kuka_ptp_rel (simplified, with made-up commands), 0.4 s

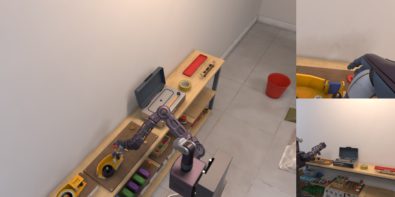R joints 117 17 -113 110 59 -70 137, 535 49 898, 26 37 -89, 90 -43 8, 60, tips 12 -10 103, 13 89 104, 6 36 62, -8 33 55, -18 32 50. Torso joints 490. Base. Camera -229 707 2390, 41 -56 -72, -82 -57 -3

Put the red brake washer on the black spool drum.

PTP_REL {A1 -0.58, A2 4.69, A3 -1.34, A4 -1.18, A5 -2.21, A6 10.39, A7 -15.37}
GRIP(37.8)
SET_thumb({thumb_x 0.0, thumb_y 14.7, thumb_z -6.6})
SET_index({index_x -0.3, index_y -19.8, index_z -11.5})
